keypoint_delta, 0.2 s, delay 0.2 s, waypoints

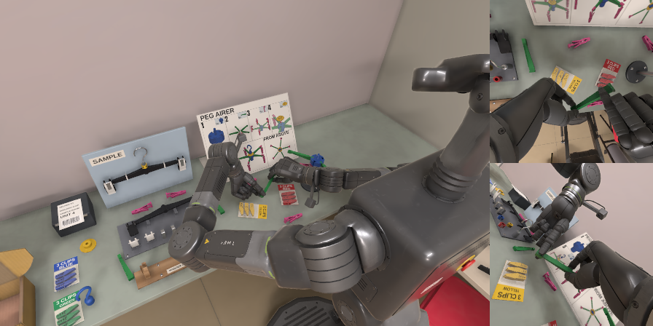R 108 761 736, -43 79 42, -77 -57 28, 0, tips 15 39 124, 17 52 125, 6 45 63, -10 42 56, -22 42 51. L 66 775 675, 81 51 -27, 39 -83 -39, 0, tips 16 -38 125, 16 -58 127, 7 -45 63, -10 -43 56, -22 -42 51. Base. Camera 1709, 1 68 73, 100 -1 0

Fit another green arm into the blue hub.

R500500500500500500500500500t504530485i506472484m500501499r500502499l500500500 L499500500502495499499503502t500504500i499497500m500501500r501501500l500500500 B500500500
